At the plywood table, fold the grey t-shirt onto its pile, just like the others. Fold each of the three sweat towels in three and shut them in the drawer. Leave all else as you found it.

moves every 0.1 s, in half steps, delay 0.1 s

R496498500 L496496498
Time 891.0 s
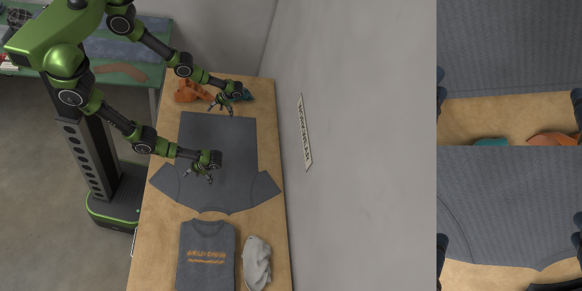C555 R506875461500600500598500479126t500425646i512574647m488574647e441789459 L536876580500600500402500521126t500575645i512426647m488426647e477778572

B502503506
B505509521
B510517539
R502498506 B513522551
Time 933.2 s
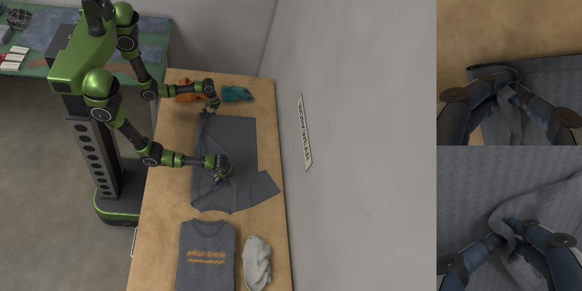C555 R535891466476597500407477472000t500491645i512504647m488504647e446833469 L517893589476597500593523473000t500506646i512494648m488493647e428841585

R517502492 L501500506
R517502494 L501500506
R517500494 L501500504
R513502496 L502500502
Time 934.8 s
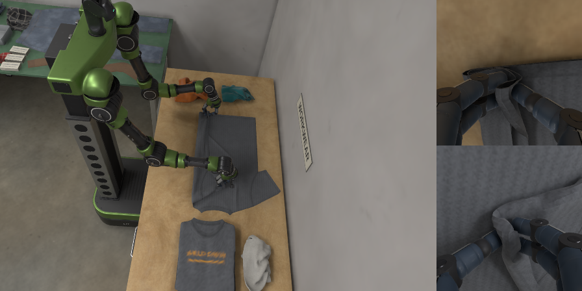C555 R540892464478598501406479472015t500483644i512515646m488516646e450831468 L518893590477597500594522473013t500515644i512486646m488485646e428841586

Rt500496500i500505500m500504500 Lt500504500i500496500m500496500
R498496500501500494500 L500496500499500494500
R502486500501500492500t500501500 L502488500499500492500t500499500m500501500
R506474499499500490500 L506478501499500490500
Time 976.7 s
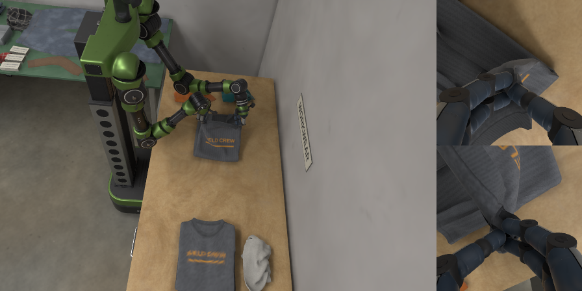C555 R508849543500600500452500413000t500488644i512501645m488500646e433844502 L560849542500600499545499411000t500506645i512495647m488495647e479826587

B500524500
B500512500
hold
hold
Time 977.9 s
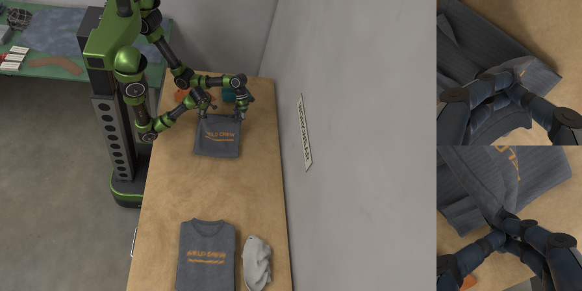C555 R508849551500600500452500413000t500488644i512501645m488500646e433844513 L560849550500600500545500411000t500506645i512495647m488495647e479826598

R499508510 L499508510
R499518520498498500500 L499518520498500500500
R498526526496498499500 L500526526496500499500
R499536534496496499500 L501534535496502499500
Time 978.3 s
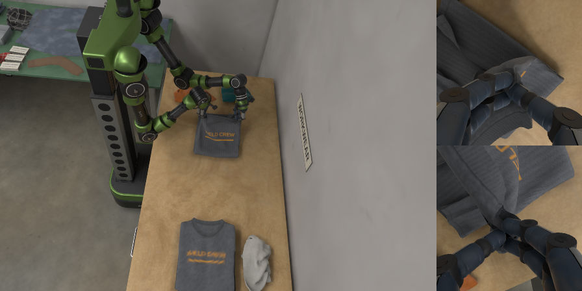C555 R508851553500600500452500412000t500488644i512501645m488500646e433844513 L560851551500600499545499411000t500506645i512495647m488495647e478827598

R499540538494496499500 L501540538494502499500
R500544540 L500544540
R500544540494498501500 L500544540494502501500
R500544540494498501500 L500544540494502501500
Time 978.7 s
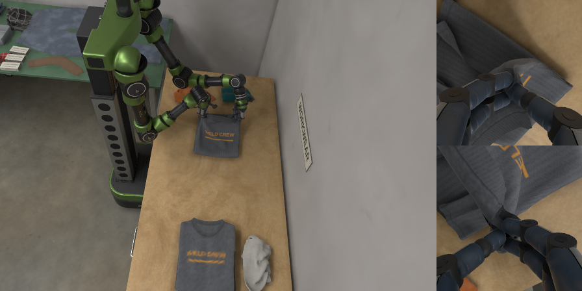C555 R508858559500600496454497411000t500488644i512501645m488500646e432844513 L561857557501600497544497410000t500506645i512495647m488495647e476829602

R500544540494496501500 L502546541494504501500
R500546540494496499500 L503546539494504499500
R499546538494496499500 L501548538494504499500
R499546538494496499500 L501546538492502499500
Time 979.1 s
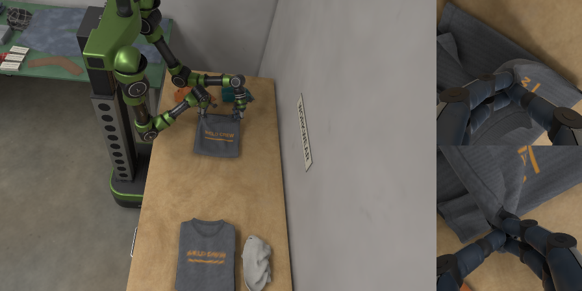C555 R509865565500600493455493411000t500488644i512501645m488500646e433844514 L561865563500600493543494410000t500506645i512495647m488495647e474832606

R499546536494496499500 L501546538492502499500
R499548536494496501500 L501548538492504499500
R499548538494496501500 L501548538492504499500
R499548536492496501500 L501546536492504499500
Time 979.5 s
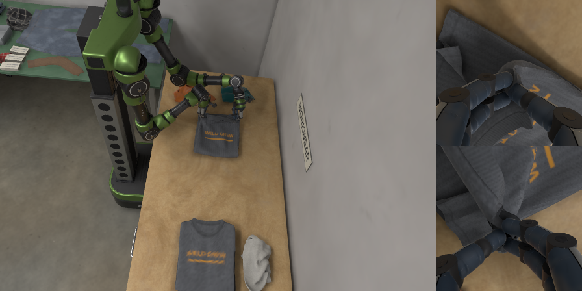C555 R509873571499599489457489410000t500488644i512501645m488500646e434844516 L561873569500599489541490409000t500506645i512495647m488495647e471833610

R499546536492496499500 L501548536492504499500
R499548536492496499500 L501548536492506499500
R499548536492496501500t500525486 L501548535492506499500
R499546534492496501500 L501546533492506499500
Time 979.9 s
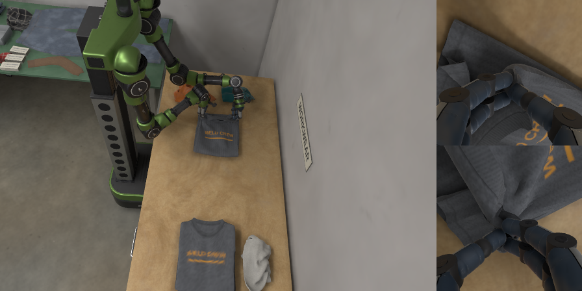C555 R509881577500599484459485410000t500488644i512501645m488500646e435844518 L562881575500599484538485409000t500506645i512495647m488495647e470834613

R500542530 L502542531492504499500
R499532522496498499500 L501532524494504499500
R498524516496498499500 L500522516494502499500
L499510508
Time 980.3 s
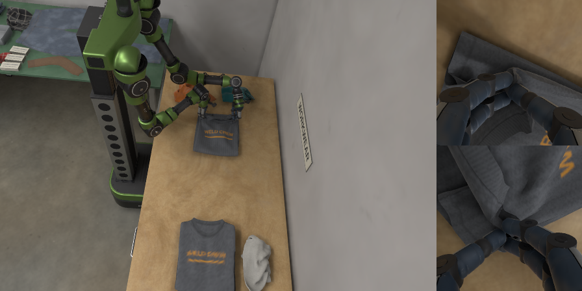C555 R509888581499598480461481410000t500488644i512501645m488500646e438843521 L562888580500598480536482409000t500506645i512495647m488495647e470835616

hold
hold
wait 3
R496502499 L500502502
R494506499 L501506506
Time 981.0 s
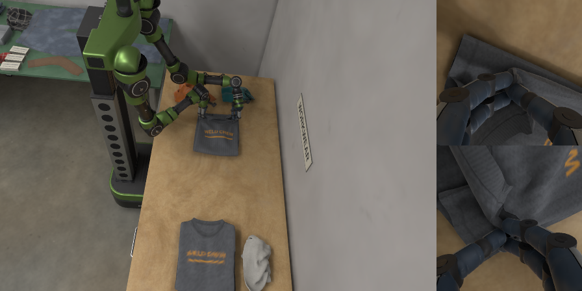C555 R509889582500598479461481410000t500488644i512501645m488500646e438843521 L562889581500598479536480409000t500506645i512495647m488495647e470835616

R494510501 L501510508
R492512501 L501512510
R494512501 L501512510
R494512501 L501510510
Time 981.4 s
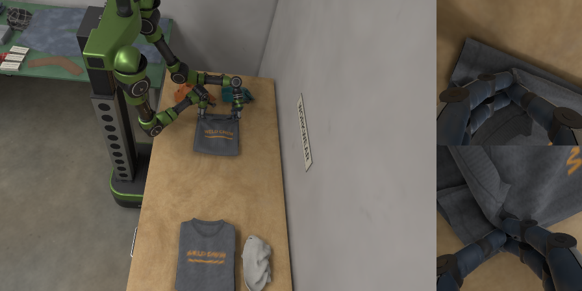C555 R509890582500598479461481410000t500488644i512501645m488500646e438843521 L563890582500598479536480409000t500506645i512495647m488495647e470834617

hold
hold
hold
hold
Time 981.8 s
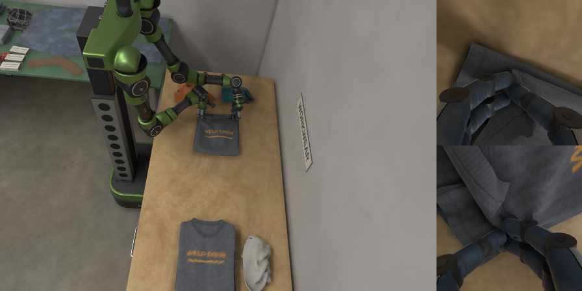C555 R508892583500598479461481410000t500488644i512501645m488500646e437843521 L563891583500598479536480409000t500506645i512495647m488495647e470834617

R496500499502500500500i500483490m500480488 L500498500502500500500t500474484i500521488m500521488
R496498499504500501500t500515493i500494495m500492494 L500498502504500501500t500486491i500510493m500510493
R496496501506500501500t500497499i500513500m500513499 L500496502506500499500t500507498i500491498m500491498
R498496502506500501500t500485501i500521501m500521500 L498496502506500499500t500519501i500480500m500479500
R498496502506500499500t500482502i500525501m500524500 L498496502508500499500t500524502i500478501m500478501
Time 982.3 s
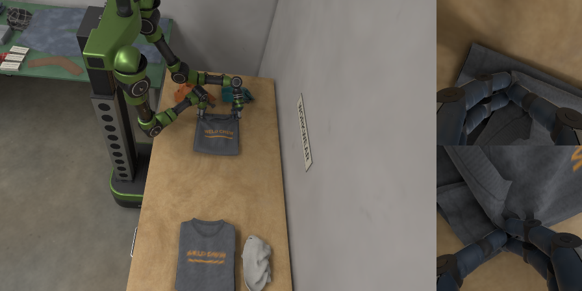C555 R508891583499598481461482410001t500488643i512507645m488505645e437843520 L563891583500598481536482408000t500508643i512491645m488491645e471834617

R500496502506500499500i500519501m500524501 L498496502i500483501
R500494502506500499500t500494501i500509501m500512501 L498494502506500499500t500508500i500493500m500493500
R499492504506500499500m500504501 L499492504506500499500t500501500m500499500
R497486504506500499500 L498488502506500499500
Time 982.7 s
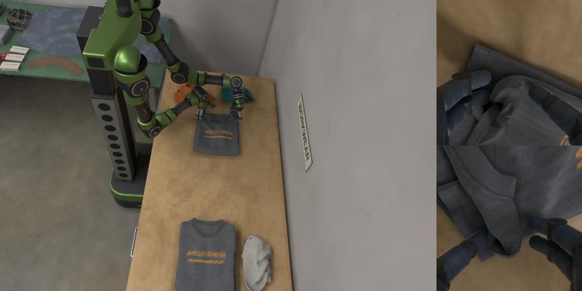C555 R508891583500599484461486409040t500471645i512528646m488529646e436843520 L563891584500599484536485408040t500529645i512473647m488472646e471834617

R498476502506500499500t500501500i500499500 L498484502506500501500
R498458502508500499500m500499500 L498474502506500501500
R500444500510500499500 L497466504506500501500
R498440500512500500500 L499458504508500499500
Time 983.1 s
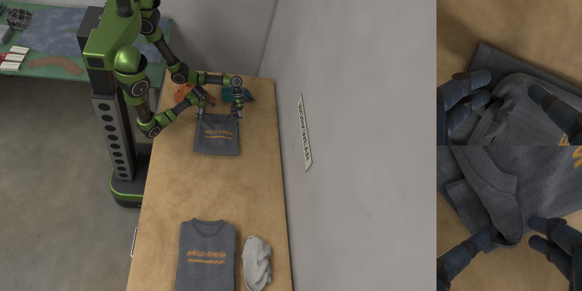C555 R508887584500599488461489409039t500472646i512527647m488528647e436844519 L563888584500599488536488407039t500528645i512473647m488473647e470834616

R499444496510500501500 L497458506508500499500
R495450489510502501500 L497456506508500499500
R495454479508502501500 L497456508508500499500
R493456467508502499500 L497456508508500501500
